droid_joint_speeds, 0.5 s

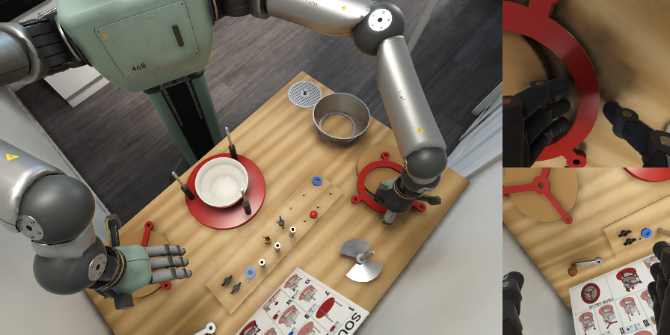R joints 128 19 -127 81 -73 38 56, 606 -170 284, 0 0 -100, 0 100 0, 126, tips 0 -75 145, 23 74 147, 0 74 147, -23 74 147. L joints 94 41 -122 58 -65 18 -110, 628 441 28, 0 0 -100, 77 -64 0, 33, tips 0 27 145, 23 -24 146, 0 -24 147, -23 -25 146. Torso joints 778. Base. Camera 745 38 873, -42 10 -90, 37 92 -7

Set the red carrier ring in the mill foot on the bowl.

[0.00, 0.00, 0.00, 0.00, 0.00, 0.00, 0.00, 0.00, 0.000, 0.000, 0.000, 0.000, 0.000, 0.000, 0.000, 0.000, 0.000, 0.000, 0.000, 0.000, -0.01, 0.00, 0.00, 0.00, 0.01, 0.00, 0.00, 0.74, 0.000, 0.000, 0.000, 0.000, 0.000, 0.000, 0.000, 0.000, 0.000, 0.000, 0.000, 0.000, 0.000, 0.000, 0.000, 0.000]
